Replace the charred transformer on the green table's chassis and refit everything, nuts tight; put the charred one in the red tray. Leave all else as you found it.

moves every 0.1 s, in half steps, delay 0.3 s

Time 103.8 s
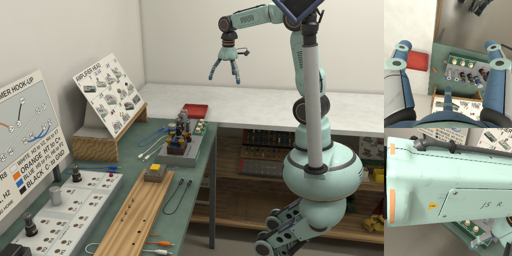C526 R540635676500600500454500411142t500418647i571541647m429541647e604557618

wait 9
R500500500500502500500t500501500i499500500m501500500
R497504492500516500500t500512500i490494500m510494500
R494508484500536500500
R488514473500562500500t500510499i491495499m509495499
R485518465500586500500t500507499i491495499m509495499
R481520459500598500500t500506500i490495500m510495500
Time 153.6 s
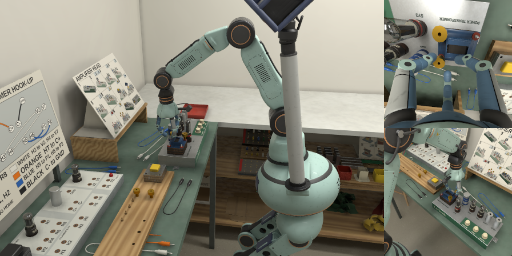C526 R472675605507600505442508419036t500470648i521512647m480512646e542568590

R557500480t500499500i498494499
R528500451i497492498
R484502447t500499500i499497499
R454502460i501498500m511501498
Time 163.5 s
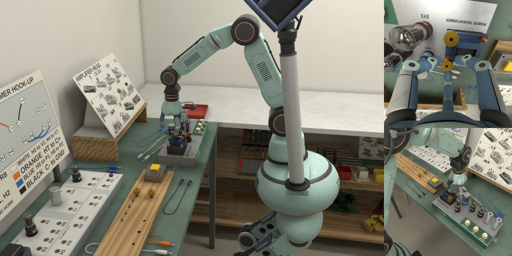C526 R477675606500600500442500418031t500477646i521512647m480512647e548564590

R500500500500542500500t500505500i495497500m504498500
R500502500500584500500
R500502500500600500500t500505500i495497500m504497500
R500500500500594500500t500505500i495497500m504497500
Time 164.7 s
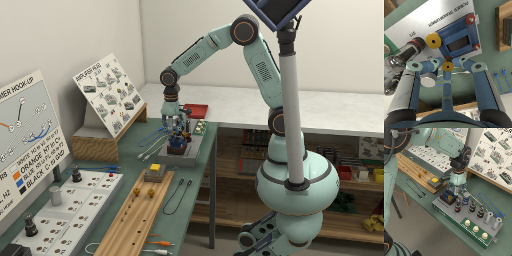C526 R476675606500600500413500450019t500483646i513511646m483506646e548564590

R503498499500394500500t500512494i494478492m518503493
R505498498500394500500i495475491m517506494
R503498497500394500500m519509494
R503498497500392500500
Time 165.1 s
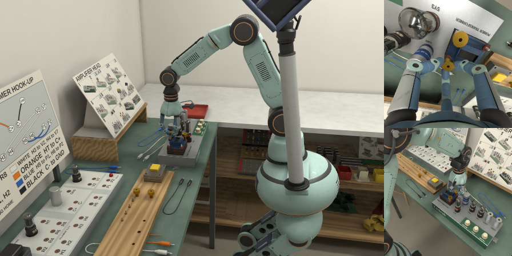C526 R476675606500600500476500403018t500483646i508516646m485501645e547564590

R506496501502392501500t499512494m517509495
R507496503502398501500
R506494507500430500500t499514494m512503495
R505490509500468500500t499514494i500477494m508497496
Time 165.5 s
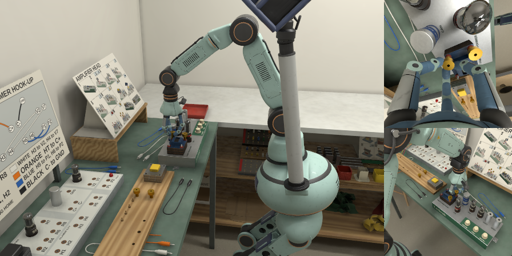C526 R475675605500600500560500420017t500482646i506516645m487503644e548564590

R501492507500488500500t499515493i499479494m505489495
Rt499515493i500480495m503488496
hold
hold
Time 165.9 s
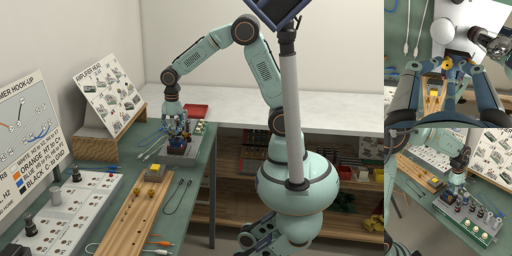C526 R477674605500600500587500451016t500480647i506513644m494513643e548564590

R496484498502506501500t499517492m502491497
R494472489503512503500
R488480458501532503500t499518492i499483495m500492498
R483494425501554503500
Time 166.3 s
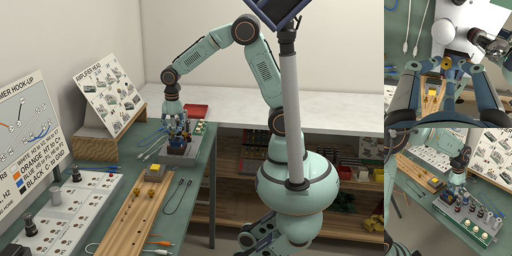C526 R477674606500600500588500453015t500478648i507511645m494510643e548564590

R478500407500566504500t499519491
R476500402498572504500
R476500402498574504500
R476500402498574504500
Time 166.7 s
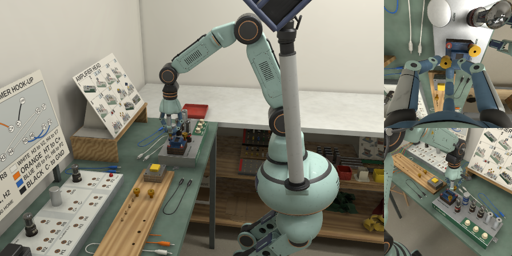C526 R474670597498600501575502434014t500477648i509509645m495508642e550563588

R476498402496572505500t499520491m499493499
R477500400495574506500
R476500402496572505500
R474500401496574505500
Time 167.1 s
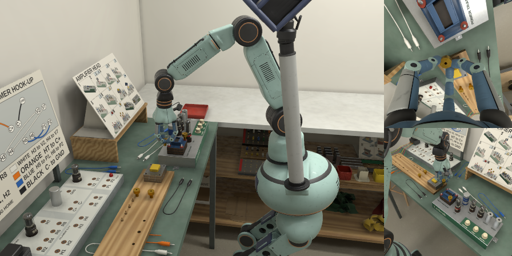C526 R469670576496600503530504405014t500477648i510509645m495507642e547564582

R475504403495572506500
R478514407495568506500
R481540421496558505500
R486566443498542505500
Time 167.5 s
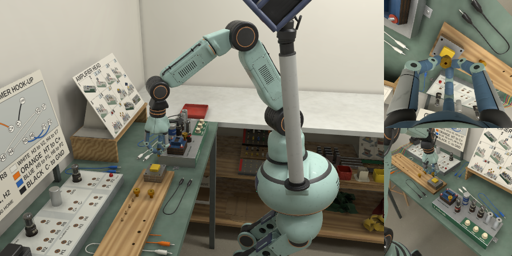C526 R463670554494600504475503403014t500477648i510509645m494507643e541567575

R492582470498524504500
R498586490
R500568500497502501500
R501542503t499520490i498485495m498493499
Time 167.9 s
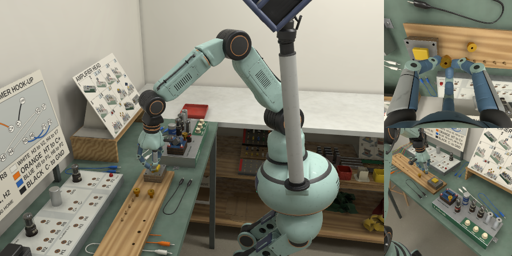C526 R459678537492600506437499422014t500477648i510509645m494507643e533573566

R502520501
Rt499518492i499487497m497493500
Rt499520491i499485496m499492499
Rt499520491
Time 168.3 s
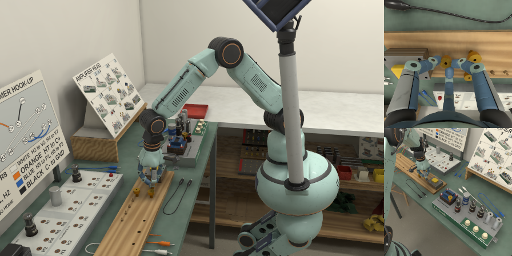C526 R459693535491600505434498425014t500477648i509509645m494507643e527579563

Rt499515494i496492497m501496499
Rt500505498i500496499m500498499
Rt500499500i501500500m499500500
Rt500497500i504501500m497501500
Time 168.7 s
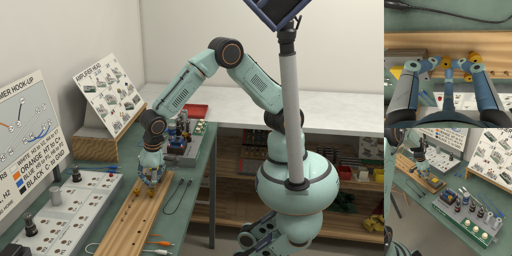C526 R459693535491599505434498425015t500477647i509509645m492507643e528579563

Rt500495500i506502501m496502501
Rt500496499i511503501m490504502
Rt500499499i510502502m490504502
Rt500503500i509501502m492503502
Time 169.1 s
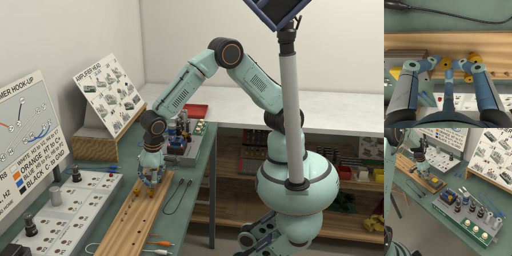C526 R459694535491600505434498425020t500474648i511511644m490508643e527579563

Rt500503500
Ri501500501
R500496500m499500501
R500482500i499500500
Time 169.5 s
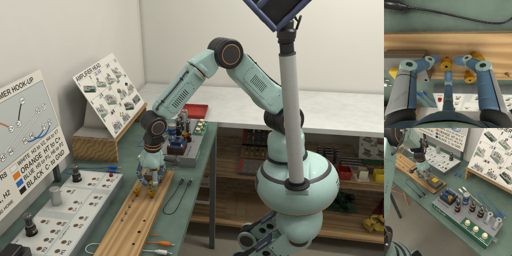C526 R459694535491600505434498425033t500473647i521513646m481512646e527579563

R500464500499500497500m499500500
R501440503
R500420509497502497500
R512414527497506497500
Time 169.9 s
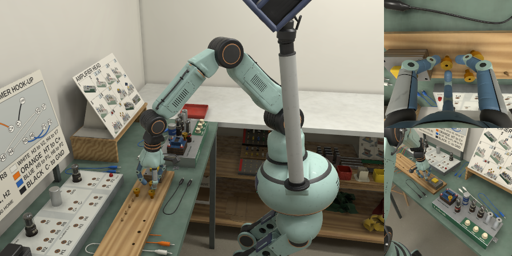C526 R459692535491600505434498425034t500475647i522513647m479513647e528578564

R523428552499510497500
R531456573499516497500
R539480588497520497500
R541494593497520497500
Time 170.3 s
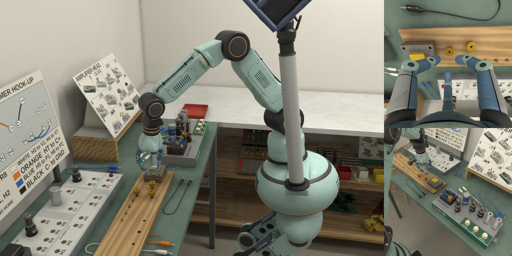C526 R460676538494600503432498426034t500475647i522513647m478513646e535572568

R542498596497520497500
R542500596500522496500
R542500596500522496500
R540500592500520496500
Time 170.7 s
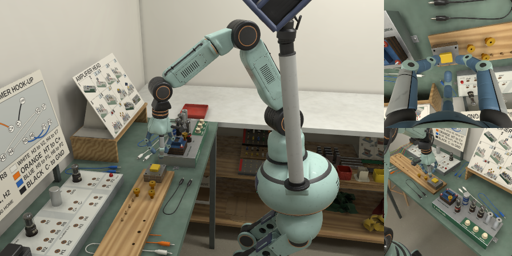C526 R468670556495600501423497436034t500475647i522513647m478513646e545565577

R541502595500522496500
R541502595499522497500
R541500593499520497500
R540502591501520498500
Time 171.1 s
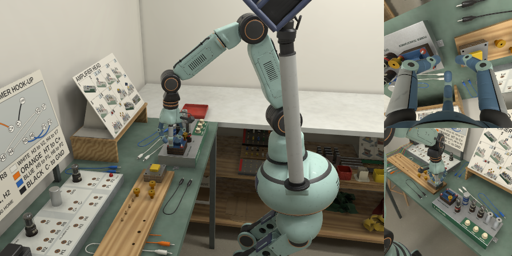C526 R477670577498600500414498449034t500475647i522513647m478513646e553561583

R536510580503518499500
R520522548503510499500
R505530518
R499522502
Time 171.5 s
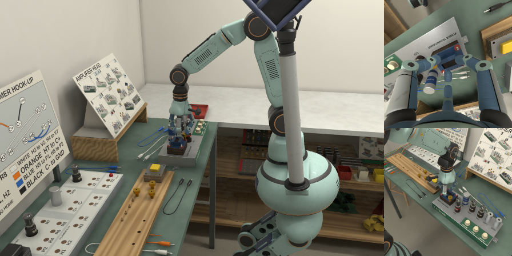C526 R487670597499600499407499464034t500475647i522513647m478513646e559559587

hold
hold
hold
R478500505505500498500
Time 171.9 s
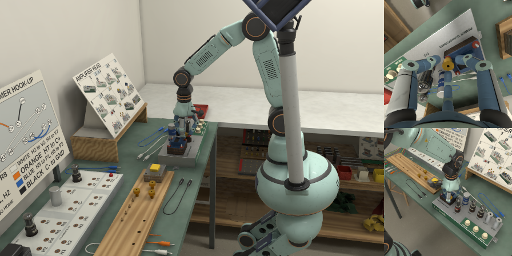C526 R489675604500600500405500468034t500475647i522513647m478513646e558560588

R466500513510500498500
R505500524507500499500
R552500526504500500500t500502499
R562498489
